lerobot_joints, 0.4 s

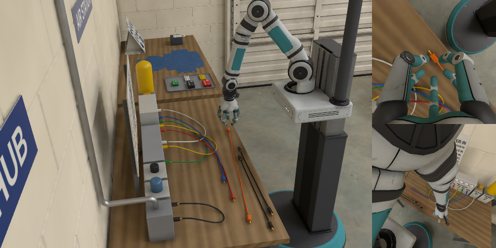R joints 24 31 135 -30 14 -79, 380 -174 73, -2 -13 -99, 10 99 -13, 44, tips 0 -30 147, 29 -9 147, 17 24 147, -17 24 146, -28 -9 147. Torso joints 774. Base. Camera 805 1659 1118, -9 -87 -49, -99 13 -5
{"j1.pos": 23.8, "j2.pos": 30.8, "j3.pos": 134.8, "j4.pos": -30.0, "j5.pos": 14.2, "j6.pos": -78.8, "grip.pos": 28, "thumb_x.pos": 0.0, "thumb_y.pos": -30.3, "thumb_z.pos": 146.9, "index_x.pos": 28.5, "index_y.pos": -9.4, "index_z.pos": 146.8, "middle_x.pos": 17.4, "middle_y.pos": 24.4, "middle_z.pos": 147.0, "ring_x.pos": -17.4, "ring_y.pos": 24.1, "ring_z.pos": 146.5, "little_x.pos": -28.5, "little_y.pos": -9.3, "little_z.pos": 146.6, "t1.pos": 774.3, "forward.pos": 0.0, "left.pos": 0.0, "turn_left.pos": 0.0}

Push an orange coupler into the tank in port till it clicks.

{"j1.pos": 23.9, "j2.pos": 31.9, "j3.pos": 134.4, "j4.pos": -31.4, "j5.pos": 13.5, "j6.pos": -77.6, "grip.pos": 28, "thumb_x.pos": 0.0, "thumb_y.pos": -30.3, "thumb_z.pos": 146.4, "index_x.pos": 28.9, "index_y.pos": -9.2, "index_z.pos": 146.8, "middle_x.pos": 17.7, "middle_y.pos": 25.0, "middle_z.pos": 146.7, "ring_x.pos": -17.3, "ring_y.pos": 24.0, "ring_z.pos": 146.5, "little_x.pos": -28.4, "little_y.pos": -9.4, "little_z.pos": 146.6, "t1.pos": 774.2, "forward.pos": 0.0, "left.pos": 0.0, "turn_left.pos": 0.0}
